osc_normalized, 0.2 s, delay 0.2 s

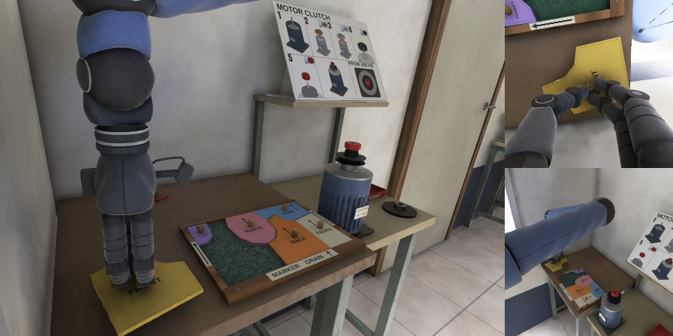R 710 117 60, 0 0 -100, -86 52 0, 0, tips 0 -11 177, 15 16 179, -15 7 177. Camera 383 280 337, 57 -75 -32, -78 -62 6

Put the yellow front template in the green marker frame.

[0.002, -0.006, 0.011, 0.001, 0.000, -0.006, 1.00, 0.000, 0.000, 0.000, 0.000, 0.000, 0.000, 0.000, 0.000, 0.000]
